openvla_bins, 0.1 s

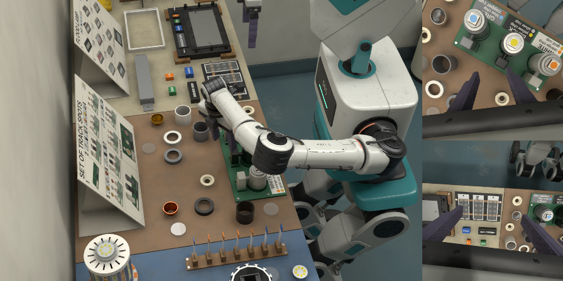R 125 -362 1897, 0 68 74, 9 73 -67, 128. L 42 3 1779, 13 56 82, 74 50 -45, 58. Base. Camera 1422, 0 -68 -74

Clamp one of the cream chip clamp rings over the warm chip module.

128 128 128 128 128 128 255 119 141 123 124 143 154 116 128 128 128
